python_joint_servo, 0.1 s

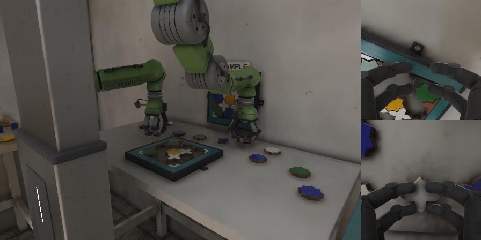R joints -7 11 22 57 145 109 56, 538 -146 32, 0 0 -100, -10 99 0, 12, tips 18 -14 130, 18 14 131, -18 14 131, -18 -14 131. L joints -20 -41 40 98 41 -119 -96, 297 115 58, -1 -1 -100, 92 40 -1, 22, tips 18 19 130, 18 -19 130, -18 -19 131, -18 19 131. Torso joints 842. Base. Camera -309 -590 362, 70 66 -25, 68 -73 -1
right.servo_j([-0.114, 0.196, 0.382, 0.989, 2.528, 1.905, 0.970])
right.gripper.move(0.012)
right.move_thumb(0.018, -0.014, 0.130)
right.move_index(0.018, 0.014, 0.131)
right.move_middle(-0.018, 0.014, 0.131)
right.move_ring(-0.018, -0.014, 0.131)
left.servo_j([-0.356, -0.711, 0.693, 1.702, 0.712, -2.077, -1.674])
left.gripper.move(0.022)
left.move_thumb(0.018, 0.019, 0.130)
left.move_index(0.018, -0.019, 0.130)
left.move_middle(-0.018, -0.019, 0.131)
left.move_ring(-0.018, 0.019, 0.131)
torso.move(0.842)
base.move(0.000, 0.000, 0.000)

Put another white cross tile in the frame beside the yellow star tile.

right.servo_j([-0.168, 0.033, 0.495, 1.141, 2.449, 2.055, 0.954])
right.gripper.move(0.000)
right.move_thumb(0.018, -0.007, 0.126)
right.move_index(0.018, 0.003, 0.125)
right.move_middle(-0.018, 0.002, 0.125)
right.move_ring(-0.018, -0.001, 0.124)
left.servo_j([-0.183, -0.609, 0.710, 1.603, 0.723, -2.111, -1.654])
left.move_middle(-0.018, -0.019, 0.130)
